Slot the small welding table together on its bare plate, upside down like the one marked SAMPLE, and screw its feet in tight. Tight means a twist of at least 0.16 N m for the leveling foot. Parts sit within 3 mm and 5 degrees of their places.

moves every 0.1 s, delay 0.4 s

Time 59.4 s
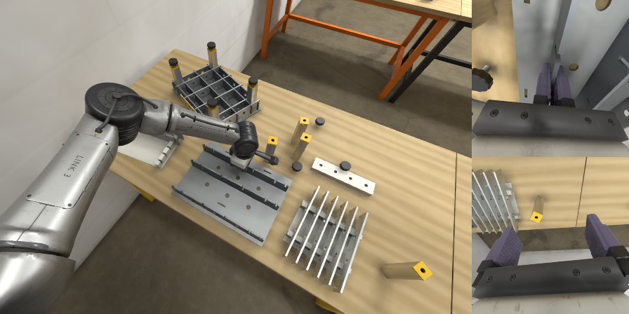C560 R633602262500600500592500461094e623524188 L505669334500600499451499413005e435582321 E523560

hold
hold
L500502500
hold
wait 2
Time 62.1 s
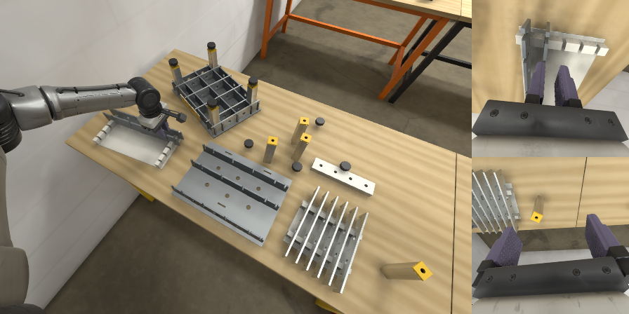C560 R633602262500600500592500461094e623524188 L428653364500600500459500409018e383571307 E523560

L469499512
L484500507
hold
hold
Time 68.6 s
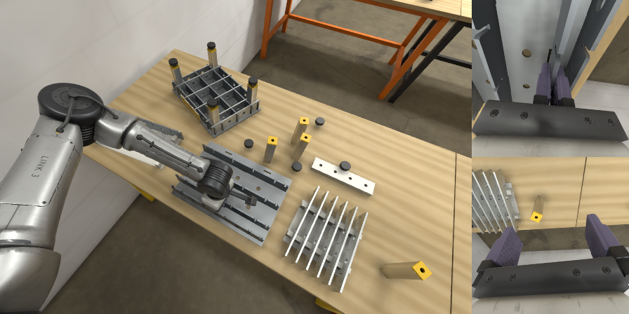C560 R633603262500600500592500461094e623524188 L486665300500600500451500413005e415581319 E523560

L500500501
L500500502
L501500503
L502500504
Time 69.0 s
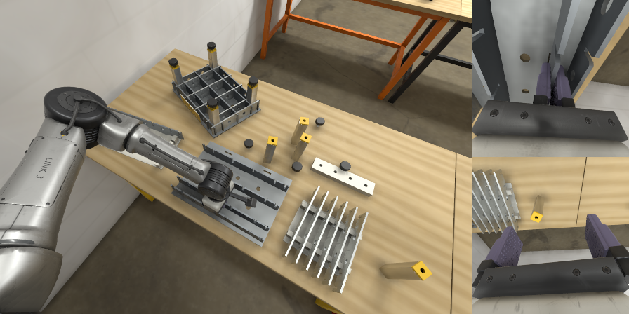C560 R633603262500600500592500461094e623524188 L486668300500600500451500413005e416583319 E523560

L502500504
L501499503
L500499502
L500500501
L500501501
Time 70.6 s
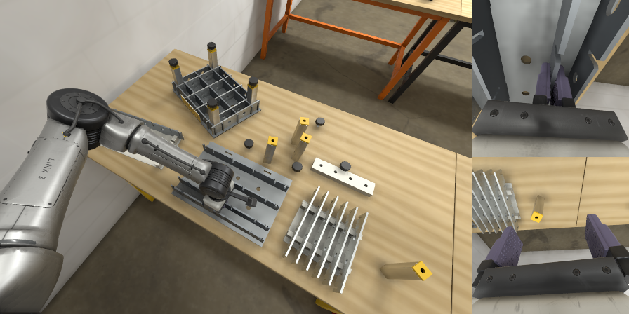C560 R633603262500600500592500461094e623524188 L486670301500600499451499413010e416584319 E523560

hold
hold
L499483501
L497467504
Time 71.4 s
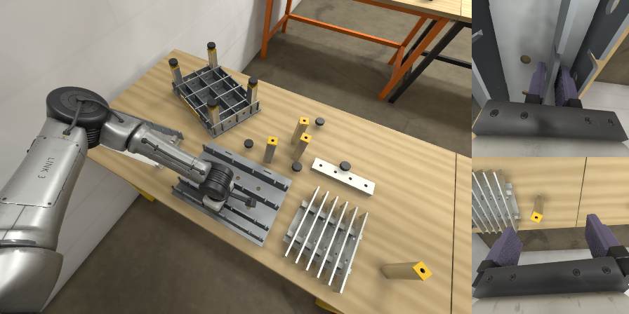C560 R633602262500600500592500461094e623524188 L486667301500600500451500413018e416582319 E523560

L462498537
L461499537500498500500
L461499537
L461499537500498501500
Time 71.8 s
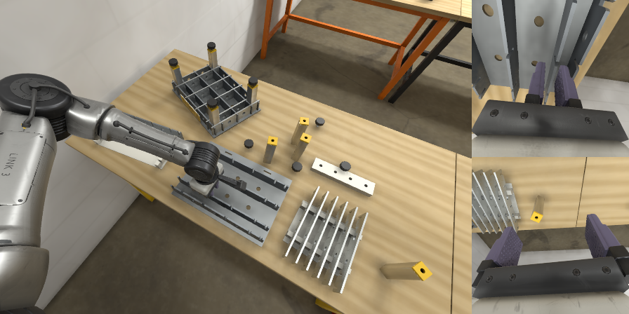C560 R633603262500600500592500461094e623524188 L476656310500600500452500412018e403573316 E523560

L462499537e478494488
L461499537501498500500e482495489
L461498537501498500500
L461498537500498500500
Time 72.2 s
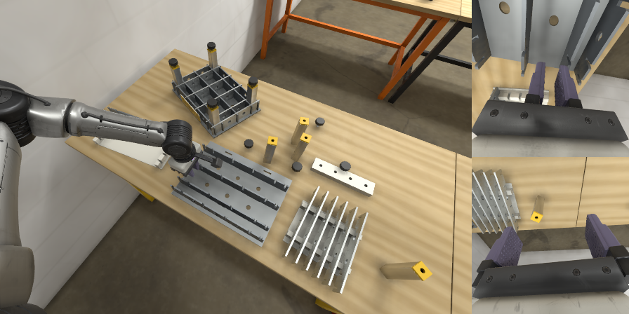C560 R633602262500600500592500461094e623524188 L459655326500600500454500411018e388571310 E523560

L461499537
L461499537500498500500
L461499537
L462499536501498501500e502501502
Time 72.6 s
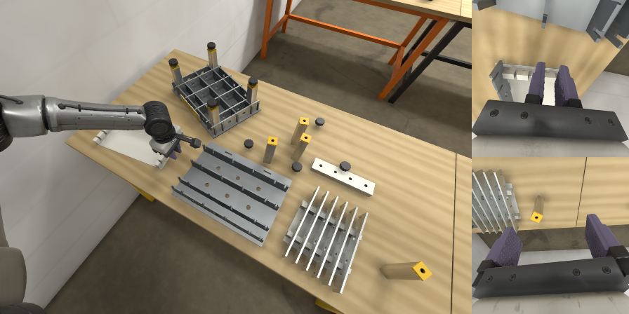C560 R633602262500600500592500461094e623524188 L442654342500600500456500410018e380570305 E523560

L462498537501498501500e505499503
L462498537501498500500
L461499537500498500500
L462499535
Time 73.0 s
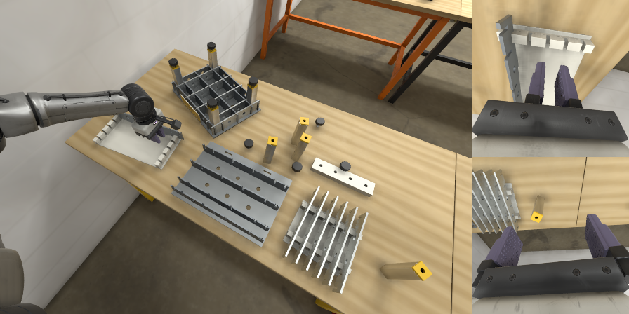C560 R633603262500600500592500461094e623524188 L425654358500600499459500409018e377572303 E523560

L469499530
L477499522501499501500
L488500512
L497501504500499500500
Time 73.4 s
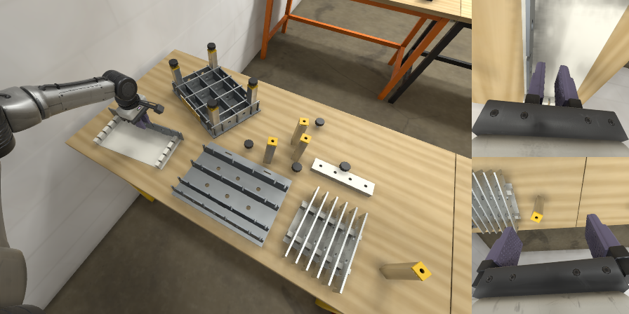C560 R633603262500600500592500461094e623524188 L409654374500600500461500408018e380574305 E523560

hold
hold
hold
hold
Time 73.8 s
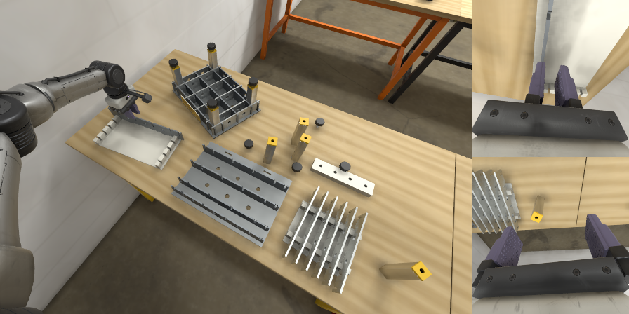C560 R633603262500600500592500461094e623524188 L398653384500600500462500407018e386577308 E523560

L502511505
L503522510
L504526507
L502523502
L499519500
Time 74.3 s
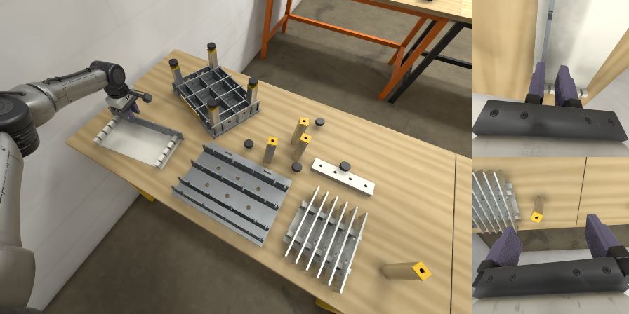C560 R633603262500600500592500461094e623524188 L398653384500600500463500407018e386578309 E523560

L499514500
L501509501
L501507501
hold
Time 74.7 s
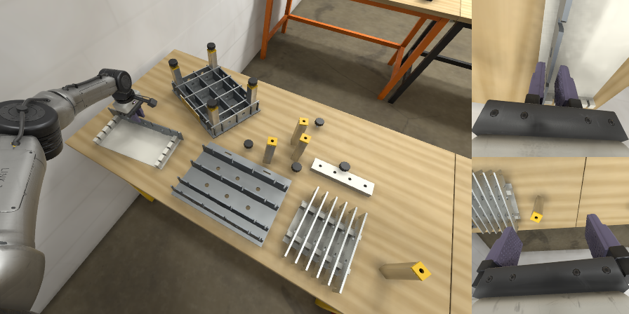C560 R633603262500600500592500461094e623524188 L399663386500600500463500407018e394585311 E523560

hold
hold
L500500500500500500482
hold
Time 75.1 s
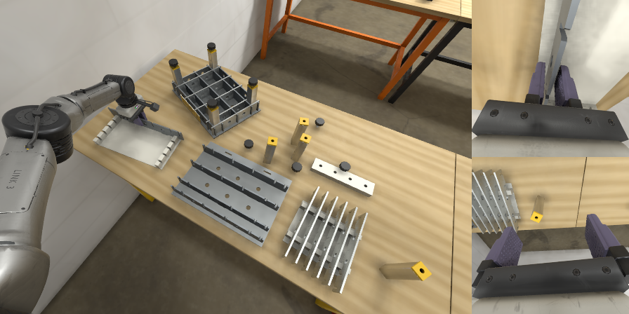C560 R633603262500600500592500461094e623524188 L400668387500600500463500407018e397589312 E523560

hold
hold
hold
hold
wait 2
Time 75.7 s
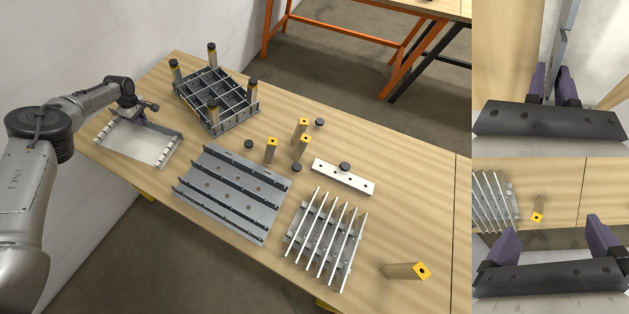C560 R633603262500600500592500461094e623524188 L399668387500600500463500407018e397589312 E523560

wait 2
L500483500e492483500
L501466500
L504452500500500500500
L512450497
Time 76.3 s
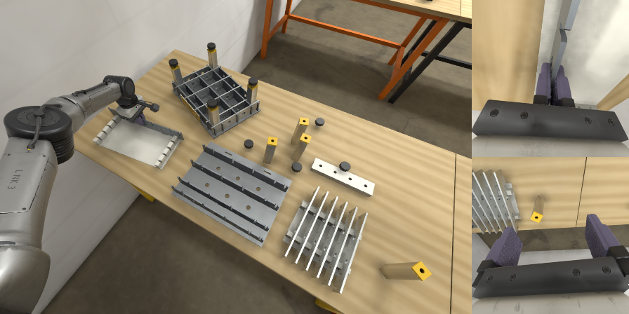C560 R633603262500600500592500461094e623524188 L399668387500600500463500407005e397589312 E523560

L529465490500501499500
L544485483500502499500
L551497480e500489501
L552499481500502499500e506491504
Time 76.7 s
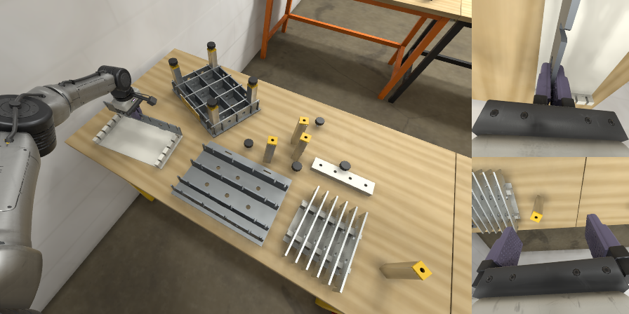C560 R633602262500600500592500461094e623524188 L400657386499600500463500407005e391579311 E523560

L550498482499502499500e509494505
L550498482499502499500e512495506
Re500499500 L550500481500502499500e515497507
L551501481500503499500e517497508
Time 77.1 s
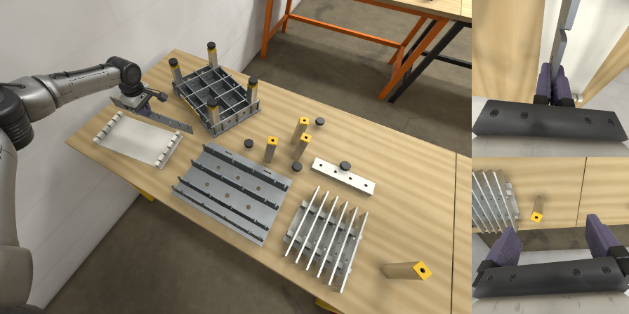C560 R633602262500600500592500461094e623524188 L416649380499600500461500408005e387572310 E523560

L550501481e520499509
L550499481500502499500e523500510
L550499481500502499500e524498510
L550500481499502499500e528499509
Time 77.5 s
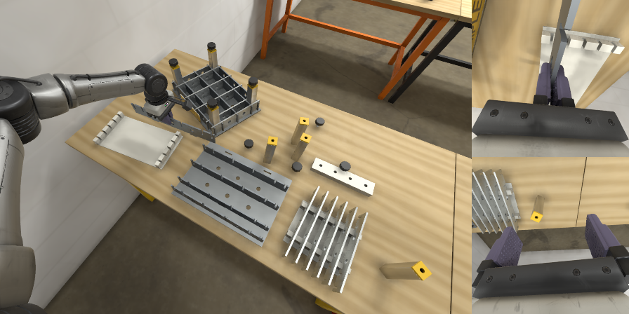C560 R633603262500600500592500461094e623524188 L438650371499600500459500409005e392570312 E523560

L550500481499502499500e530499510
L550500481500502499500e532500509
L550500481500503499500e534502507
L550500481e535502506
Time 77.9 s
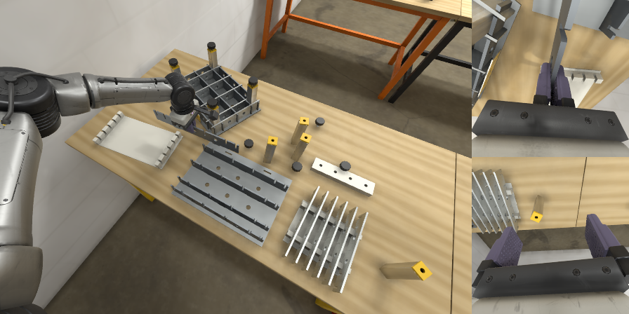C560 R633603262500600500592500461094e623524188 L459651363499600501456500410005e402570316 E523560

L550501481500502500500e538503505
L548501481500502500500e537504503
Re500500500 L540500484500502499500e531503501
Re500499499 L531498489e524502500
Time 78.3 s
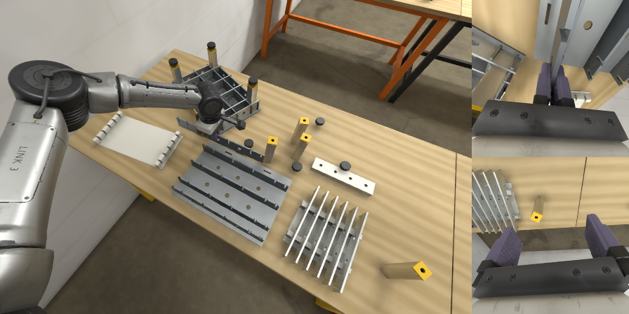C560 R633602262500600500592500461094e623524188 L481652354499600500453500411005e416570320 E523560

L516499495e513500500
Le503499500
hold
hold
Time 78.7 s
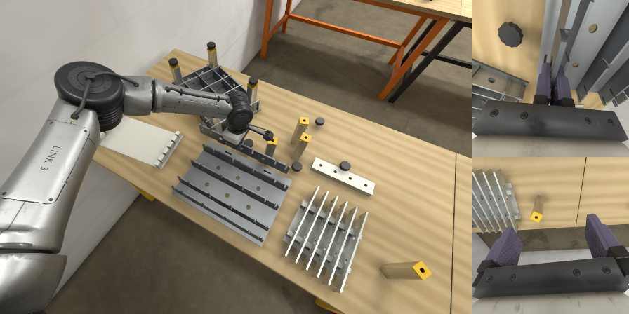C560 R633602262500600500592500461094e622524188 L501653346499600500451500413005e432571322 E523560

hold
hold
hold
hold
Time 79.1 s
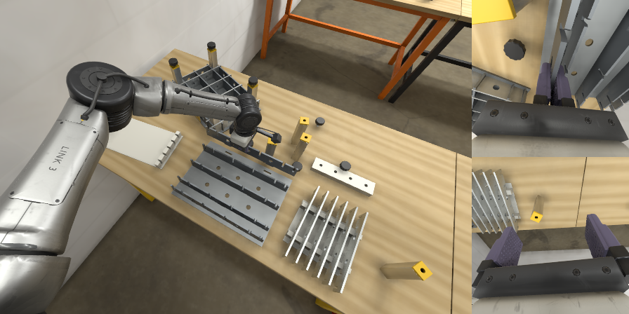C560 R633602262500600500592500461094e623524188 L505653345500600500451500413005e435572321 E523560

L500497501
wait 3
L500514500499500499500
L500528499
L499530498
L500521499
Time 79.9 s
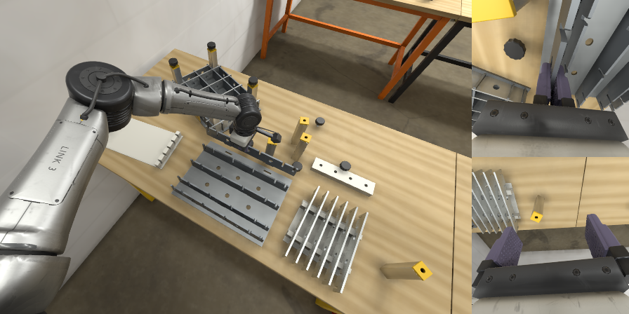C560 R633602262500600500592500461094e623524188 L505653345500600500451500413005e435571321 E523560

L500514502
L500509502
L500505500
L500502500
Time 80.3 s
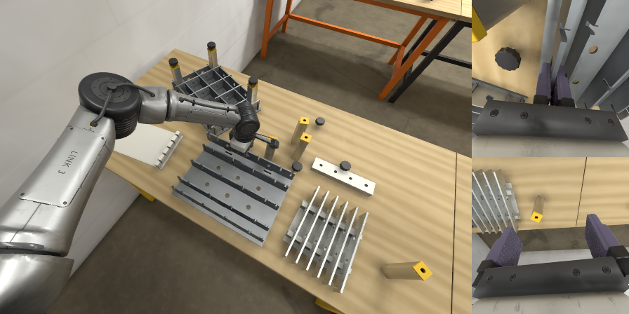C560 R633602262500600500592500461094e623524188 L505662344500600500451500413005e437578321 E523560

L501500501e502497500
hold
L501500502
L501500502
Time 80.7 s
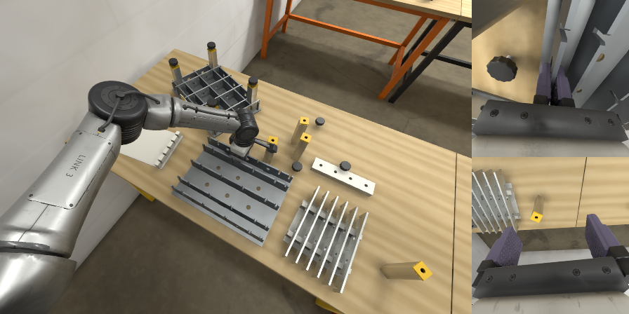C560 R633602262500600500592500461094e623524188 L505667345500600500451500413005e438581321 E523560

L502501503
L502499504
L502498503
L501498502
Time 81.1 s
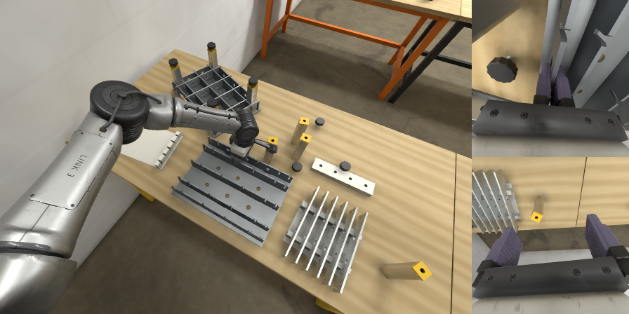C560 R633603262500600500592500461094e623524188 L505668345500600499451500413005e438581321 E523560

L500499501
L500500501
L500500501
hold
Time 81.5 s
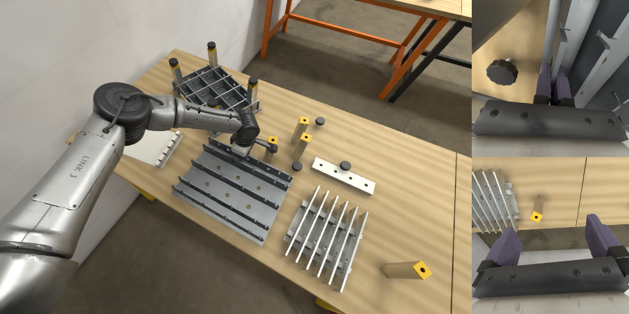C560 R633603262500600500592500461094e623524188 L505669345500600499451499413005e439582320 E523560

hold
L500502501500500500514
L500502501500500500513
hold
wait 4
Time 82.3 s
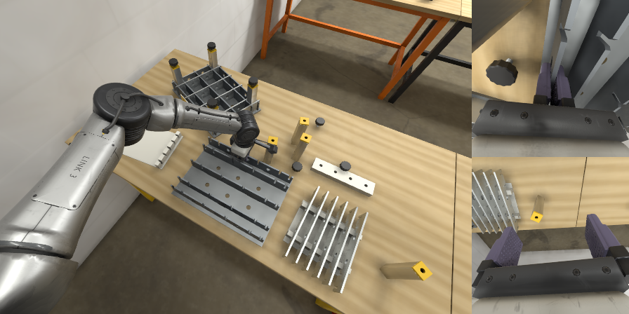C560 R633603262500600500592500461094e623524188 L505669345500600499451499413005e439582320 E523560

hold
hold
hold
L500500499
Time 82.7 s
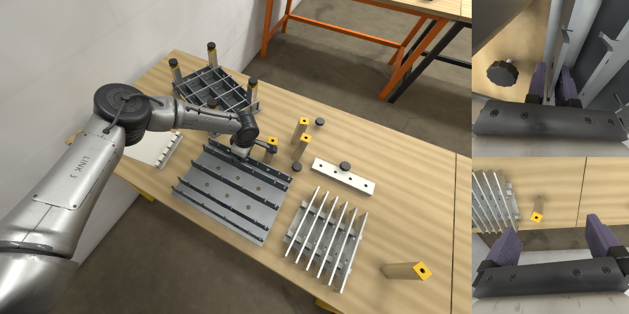C560 R633603262500600500592500461094e623524188 L505670345500600499451500413018e439583320 E523560

hold
L500500499
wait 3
L500483500
L500466500
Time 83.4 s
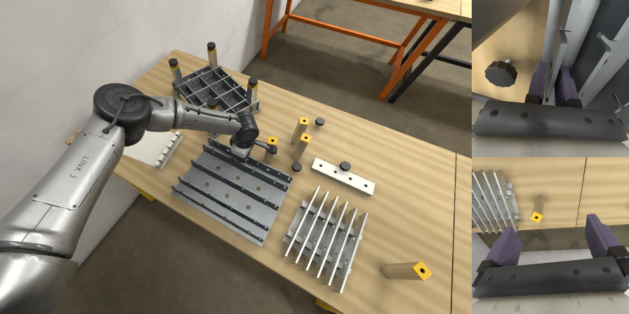C560 R633603262500600500592500461094e623524188 L505670345500600499451500413018e439583320 E523560

L500458501e492472503
L500460501
L500460500
L500460500
L500465500
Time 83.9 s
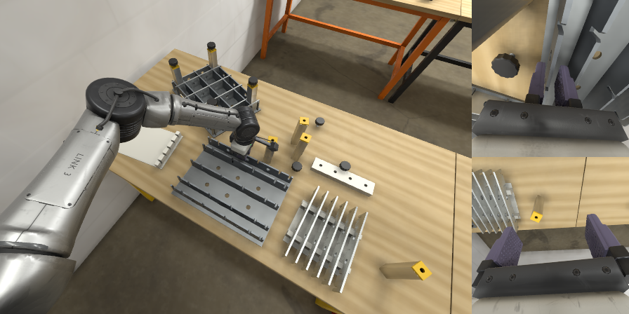C560 R633603262500600500592500461094e623524188 L505663345500600500451500413018e437578321 E523560

L500472500
L501484499
hold
hold
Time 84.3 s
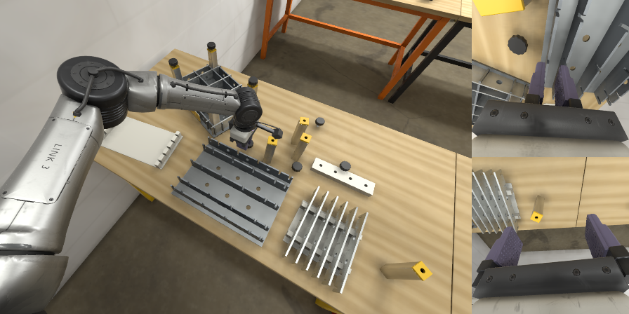C560 R633602262500600500592500461094e623524188 L505645345500600500451500413018e433568321 E523560

hold
B500499500
B499491497
L500500500 B497476493
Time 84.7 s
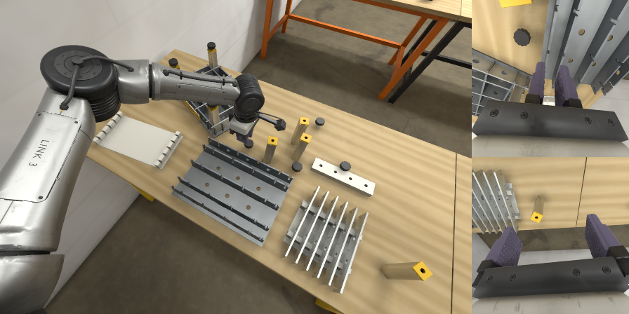C560 R633602262500600500592500461094e623524188 L505637345500600500451500413018e432564321 E523560

B496460488
B495450485
B495448484
B496454487
B498467490
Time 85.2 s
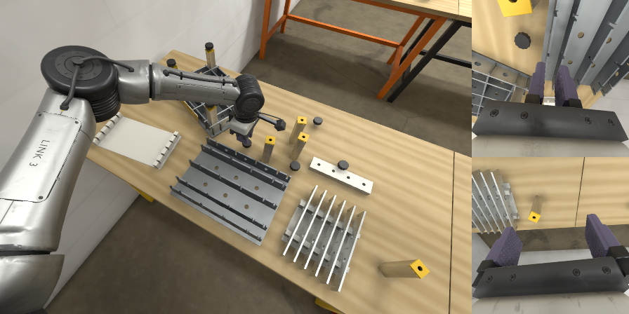C560 R633603262500600500592500461094e623524187 L505637345500600500451500413018e433564321 E523560

B499483495
hold
hold
hold
